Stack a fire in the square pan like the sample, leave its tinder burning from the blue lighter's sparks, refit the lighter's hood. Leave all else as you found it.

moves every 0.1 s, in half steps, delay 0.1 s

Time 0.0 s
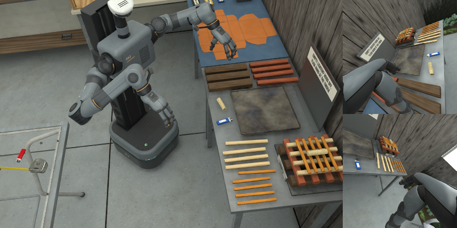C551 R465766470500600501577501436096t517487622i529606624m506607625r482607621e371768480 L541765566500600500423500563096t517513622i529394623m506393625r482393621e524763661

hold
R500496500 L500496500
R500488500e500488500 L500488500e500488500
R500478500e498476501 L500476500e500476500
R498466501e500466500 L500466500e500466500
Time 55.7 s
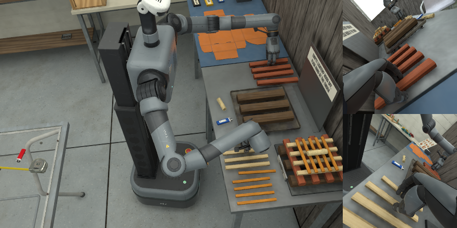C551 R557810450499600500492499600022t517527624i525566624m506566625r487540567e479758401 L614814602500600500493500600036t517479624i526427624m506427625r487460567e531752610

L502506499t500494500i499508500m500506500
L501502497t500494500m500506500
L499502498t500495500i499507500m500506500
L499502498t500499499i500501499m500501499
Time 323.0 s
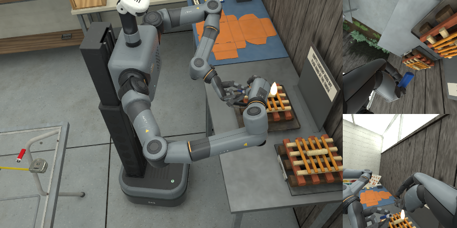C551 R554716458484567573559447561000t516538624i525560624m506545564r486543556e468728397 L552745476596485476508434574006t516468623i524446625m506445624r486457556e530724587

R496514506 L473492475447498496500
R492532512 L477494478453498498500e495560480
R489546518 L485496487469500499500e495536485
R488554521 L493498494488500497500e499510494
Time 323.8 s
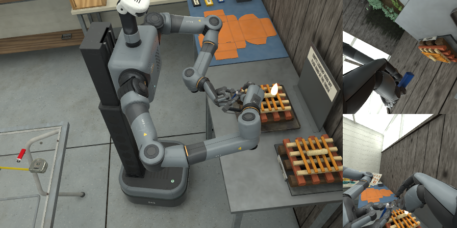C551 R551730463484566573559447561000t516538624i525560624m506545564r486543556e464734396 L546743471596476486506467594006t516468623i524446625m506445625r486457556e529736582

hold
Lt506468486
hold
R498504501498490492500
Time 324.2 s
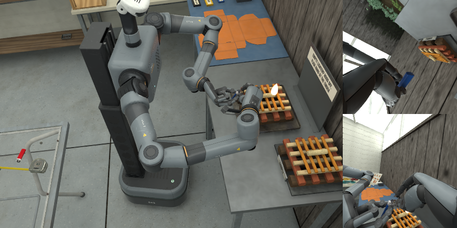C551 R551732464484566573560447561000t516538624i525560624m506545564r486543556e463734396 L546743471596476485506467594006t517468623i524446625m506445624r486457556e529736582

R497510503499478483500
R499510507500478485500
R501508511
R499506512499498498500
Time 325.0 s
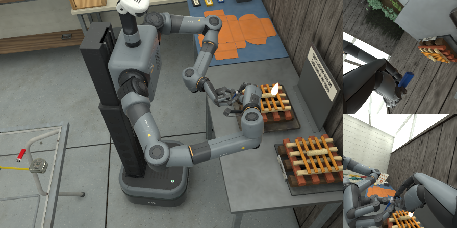C551 R550735467481573566545447571000t516538624i525560624m506545564r486543556e469734398 L546743471596476486506467594006t517468623i524446625m506446624r486457556e529736582

R503500512463494497500
R502502510463494497500t502510497i499490497
R502502508463494497500t503512496i499488496
R502504504472496497500t502509497i499491497
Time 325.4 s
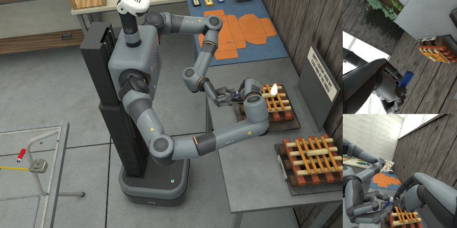C551 R551735468480588544541467585000t516538624i525560624m506545564r486543556e475726400 L546743471596476486506467594006t518468623i524446625m506446624r486457556e529736582

R500504500
Rt502508498
Rt503509497i499489496
Rt503511496i499487495
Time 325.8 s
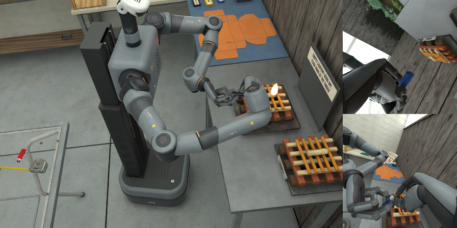C551 R551736468480591535539474588000t516538624i525560625m506545564r486543556e476724400 L546743471596476485506467594006t518468623i524446625m506446624r486457556e529736582

Rt503513495i499485494
Lt503468486
Rt501506499i499493498
Rt500499500i500501500
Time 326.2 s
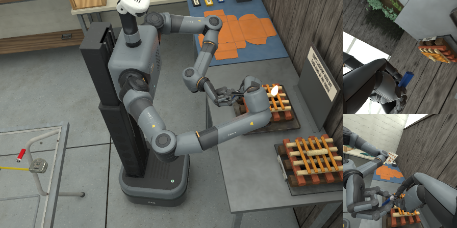C551 R551736468480591536539474588000t515539623i525560624m506545564r486543556e476724400 L546743471596476485506467594006t517468623i524446625m506445624r486457556e529736582

Ri500502500
Rt501498500i500502500
Rt501498500i500502500
Rt500497500i500502500
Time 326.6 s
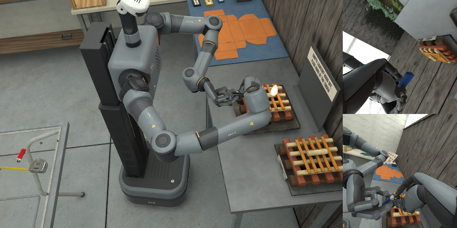C551 R551736468480591536539474588001t516536623i525563625m506545564r486543556e476724400 L546743471596476486506467594006t517468623i524446625m506445624r486457556e529736582

Ri500502500
Rt500497500i500501500m500500502r500499502
R506486499497506503500t501491500i501506500m500500506r500498506 L502500504495506504500
R513470499493514508500t501486500i501511500m500498507r500498508 L506500508490516507500
R514472496500522509500t501482500i502516500m500499507r500498506 L509502514485522511500
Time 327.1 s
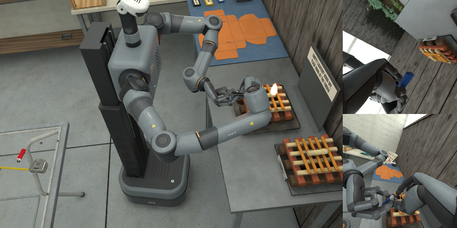C551 R551735468480591535541475588007t516532623i525566625m506544566r487542558e476724400 L547743471596476484508468595006t517468623i524446625m506445624r486457556e529736584

R510488493512526508500t500481500i501517500m500500505r500499504 L508500518484524512500
R503504488524528504500t500481500i502518500r500500503 L509500516483524510500
R497516484534528502500t500482500i502517500m500500502e439534477 L510502513483526510500
R494520487537530498500t500485500i501514500m500500501e434538477 L510502513482526513500
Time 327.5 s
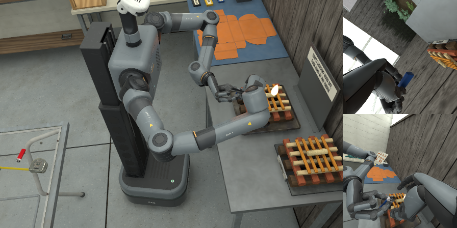C551 R553732467482587545557472577040t517509624i527587625m506544574r487540565e472723398 L548743474594482471526481595006t517468623i524446625m506445624r486457556e526737596

R493522494535530495500t500490500i501507500 L509502516482526513500
R494522501534530493500i500501500 L510500517481528511500
R493520503534528489500 L510500517481528511500
R493518503528526489500 L506498513483524510500e456566525
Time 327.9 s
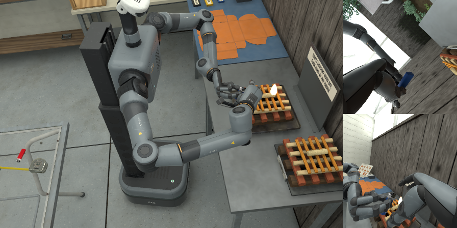C551 R553736466497572569571453552062t516493624i528600625m506544575r487540566e457731394 L550744476588485455546497589006t516468623i524446625m506445624r486457556e519744607

R495516504522520490500 L507502510488518508500e466552513
R496514506517516490500 L510506508492512506500e488510512
R496516506517516490500 L513508509493514508500e511458515
R494518511520522486500 L511504510487520510500
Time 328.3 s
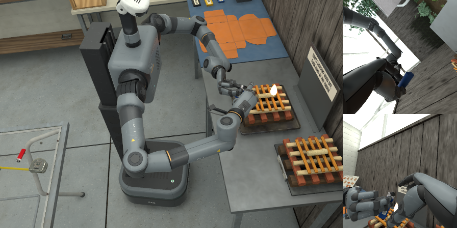C551 R552739467515559579573440531061t517493624i528599625m506544575r487540566e447741394 L552745479582486444557508582006t516468623i524446625m506445624r486457556e512753611

R494524516524528480500 L510504513484524514500
R494528516527528477500 L510502513484526512500
R495530518526526475500 L510502513485526511500
R497530517521524475500 L510504513485522511500
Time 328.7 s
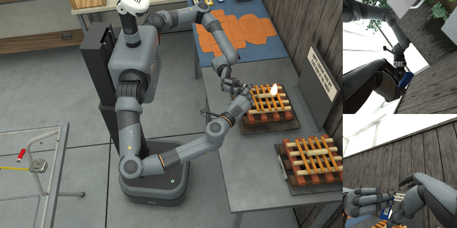C551 R552743470540538583566425503061t517494624i528599625m506544575r487540566e436769407 L554746481572485432570523568006t516468623i524446625m506445624r486457556e519732613

R497526517516522477500 L508504512487518510500
R499514512509512487500 L503504507494512505500
L501500502
R500500500500500500500
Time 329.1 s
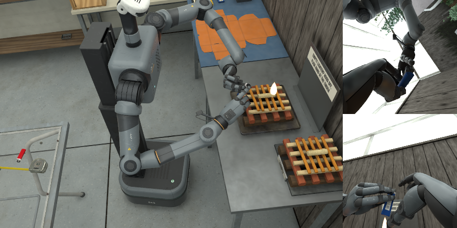C551 R552747473555524580555418487061t517494624i528599625m506544575r487540566e432782421 L555746483564483425575531558006t516468623i524446625m506445624r486457556e520729612

Lt505468486
hold
R500500504
R503502516499506494500
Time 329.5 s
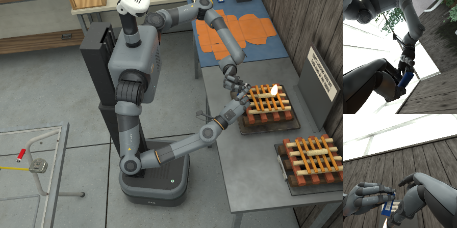C551 R552747473555524580555418487061t517494624i528599625m506544575r487540566e432782421 L555746483564483425575531558006t517468623i524446625m506445624r486457556e520729612

R508506527499512489500
R512506530500510491500
R514506525
R509504514
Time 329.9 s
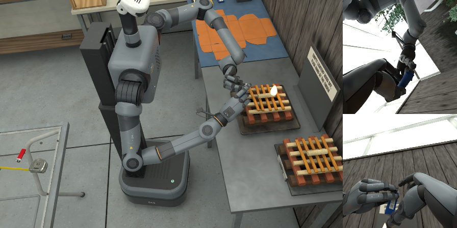C551 R554748477561521577550415484061t517494624i528599625m506544575r487540566e433787429 L555746483564483425575531558006t517468623i524446625m506445624r486457556e520729612

R503502503
hold
Rt500502500i500497500
Rt500507500i499492500
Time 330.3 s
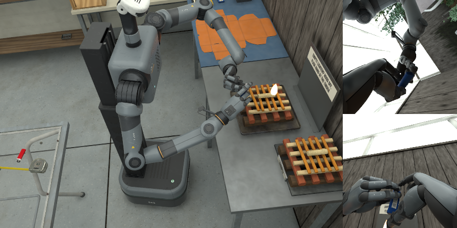C551 R555748479561521577550415484061t517494624i528599625m506544575r487540566e435788430 L555746483564483425575531558006t517468623i524446625m506445624r486457556e520729612

Rt500511500i499488500
Rt500510499i499494500
Rt500500501i500497500
Rt501511502i499486501m500500498r500500498
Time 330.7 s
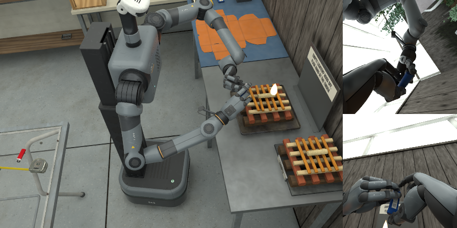C551 R555748479561521577550415484052t516500624i528593625m506544575r487540566e435788430 L555746483564483425575531558006t517468623i524446625m506445624r486457556e520729612

Rt502524501i498473500m500500497r500500497
Rt502535498i497465497m500500497r500500497
Rm500500497r500500497
Ri497465496m500500497r500500497
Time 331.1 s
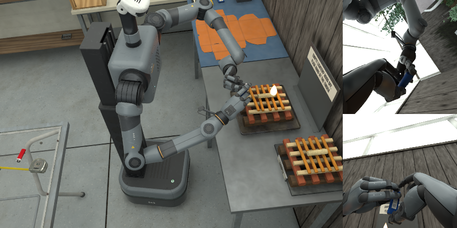C551 R555748479561521577550415484049t515502624i528591625m506544571r487540563e435788430 L555746483564483425575531558006t517468623i524446625m506445624r486457556e520729612

Rt505533498m500500497r500500497
R498504501m500500497r500500497
R498506501
Rm500500497r500501497
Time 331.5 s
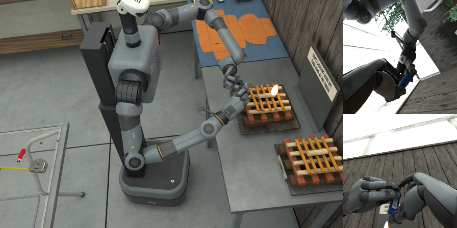C551 R555749479561521577550415484048t515503625i528591625m506544567r487540559e434788430 L555746483564484425575531558006t517468623i524446625m506445624r486457556e520729612

hold
hold
Rt505528499i498470497m500501498r500501499 Lt502483495i499510496m500507497
Rt505524499i498473498 Lt499500500i500501500m500501500
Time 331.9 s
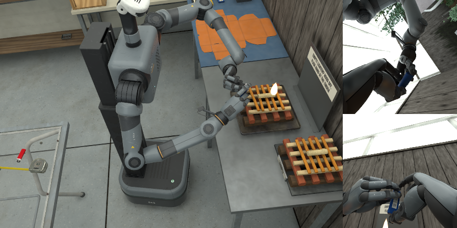C551 R555749479561521577550415484048t515503625i528591625m506544565r487541557e434788430 L555746483564484425575531558006t517468623i524446625m506445624r486457556e520729612

Rt505522500i498476499r500501499 Lt500501500i500499500m500499500
Rt503520500i498477499 Lt500501500i500498500m500498500
Rt503518500i498478499 Lt500501499i500498499m500498499
Rt502518500i498479499 Lt500502500i500497500m500497500
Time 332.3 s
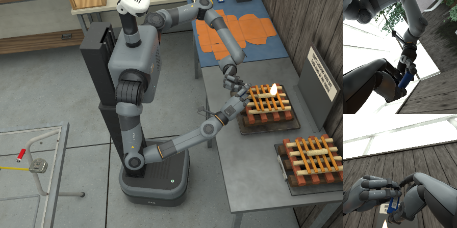C551 R555749479561521577550415484050t517502624i528591625m506545564r486543556e434788430 L555746483564483425575531558011t517471624i524444625m506443625r486457556e520729612

Ri498480500 Lt500504500i501492500m500493500r500501504
Rt502519501i498482500 Lt500503500r500503506
Ri498483500 Lt500499500r500502508
Lt500497500
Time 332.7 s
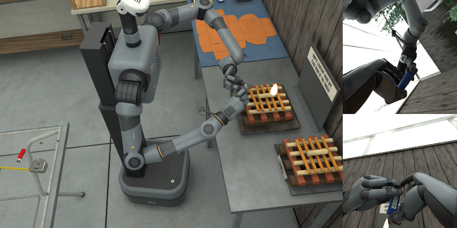C551 R555749479561521577550415484051t516501624i528590625m506545564r486543556e434788430 L555746483564483425575531558021t517474624i525436625m506437625r487459561e520729612

Rt503518501 L498500501t500502500i501495500m500494500r500500504
L495502504t500504500i501494500m500494500
L489504514m500495500r500500502
L476506529
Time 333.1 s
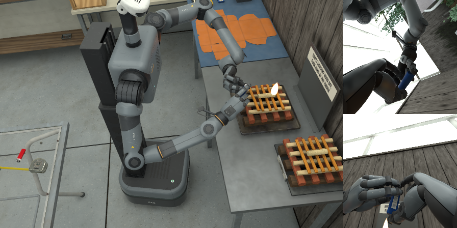C551 R555749479561521577550415484050t517501624i528590625m506545564r486543556e434788430 L554747484564483425575531558029t517476624i526430625m506431625r487460566e519729613

R495512504494502507500 L463506544
R487532510486502517500 L454502559
R479556516478504528500 L448492568498500501500
R472576521471504538500 L445482576
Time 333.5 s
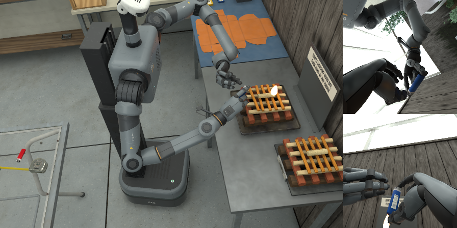C551 R553754480559532574557418489050t517501624i528590625m506545564r486543556e432786426 L547747494565484425575532558030t517476624i526430625m506430625r487460567e514727621

R470588525465506545500 L453480575
R471592527462506546500 L468488565
R472594526462506546500 L477496566
R475596522463506548500 L477498579
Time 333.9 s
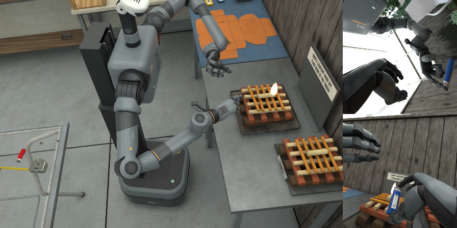C551 R546778487543570557583444506051t517501624i528590625m506545564r486543556e439755399 L537744511565484426575532558030t517476624i526430625m506430625r487460567e498717635

R476596520463508548500 L474496591
R472598521462508546500t501517501e597450499 L469496596
R470600525462506546500e593486515 L470496584
R471600524463504548500 L478498563
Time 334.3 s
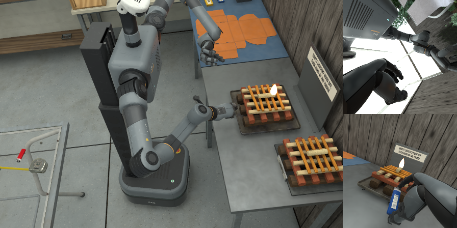C551 R540797490521591536596473511051t516500624i528590625m506545564r486543556e455743396 L531743528565484426575532558030t517476624i526430625m506430625r487460567e484709641

R479590521471502538500 L489498538
R488572512483502521500
R495548504493502510500
R498526501 L499500498
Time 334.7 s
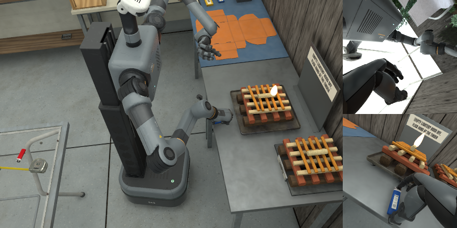C551 R536816493499598519599498512051t516501624i528590625m506545564r486543556e469749402 L529743535565484426575532558030t517476624i526430625m506430625r487460567e476704642

R498512501
R500506500
Rt501509501i499492500
R500498500t500501500i500500501
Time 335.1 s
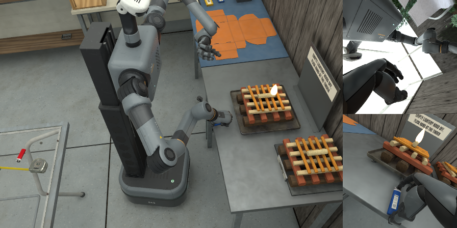C551 R535817493499598519599499512051t516500624i528590625m506545564r486543556e469750403 L529743535565483425575532558030t517476624i526430625m506430625r487460567e476705642

R500498500t500499500i500501500
R500498500t500498500i500501500
R500484500t500498501i500501500
R500462500t500498500i500502500
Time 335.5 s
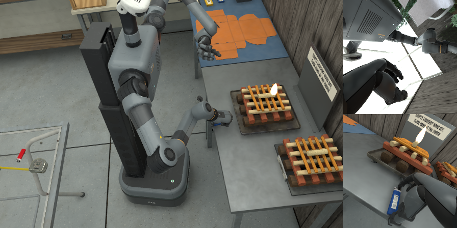C551 R535817493499598519599499512054t516498624i528593625m506545564r486543556e469750403 L529743535565483425575532558030t517476624i526430625m506430625r487460567e476705642

R500440500t500498500i500503500m500500501r500500501e508462490
R501424502t501498500i501504500m500499505r500499505e512450488
R500410500i500504500m500500506r500497506
R500400500t501499500m500500506r500498507
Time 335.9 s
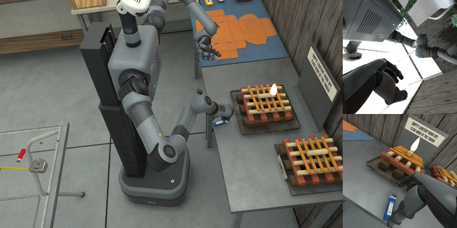C551 R536803493499598520599498512059t516495624i528597626m506544567r487542559e471743401 L529743535565483425575532558030t517476624i526430625m506430625r487460567e476705642

R498414510498498501500t500499500m500500506r500499505e501492497
R498444510t500499500r500500504e478584515
R499468498500500500500m500500503e460632532
R502478490500502500500e458624539
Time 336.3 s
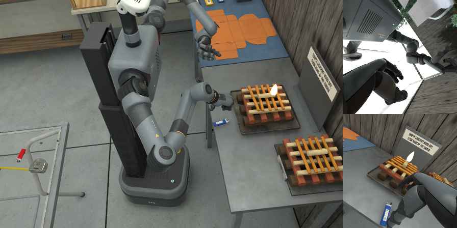C551 R535787494499598519599499513061t516494624i528598626m506544574r487540566e469744401 L529743535565483426575532558030t517476624i526430625m506430625r487460567e476705642

R500486491e474580534
R500494496e490534518
hold
hold
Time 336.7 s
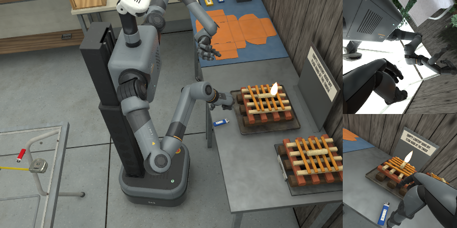C551 R535785493499598519599499512061t516494624i528598626m506544574r487540566e463762407 L529743535565483425575532558030t517476624i526430625m506430625r487460567e476705642

hold
hold
hold
hold
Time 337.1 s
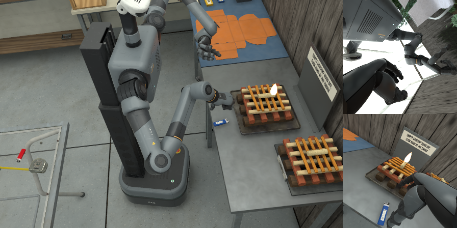C551 R535785493499598519599499512061t516494624i528598626m506544574r487540566e463762407 L529743535565483425575532558030t517476624i526430625m506430625r487460567e476705642

hold
hold
R500500500
hold
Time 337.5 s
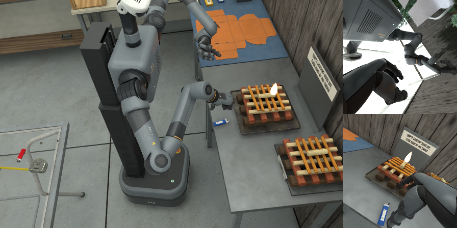C551 R536785493499598519599499512061t516494624i528598626m506544574r487540566e463762407 L529743535565483425575532558030t517476624i526430625m506430625r487460567e476705642

done
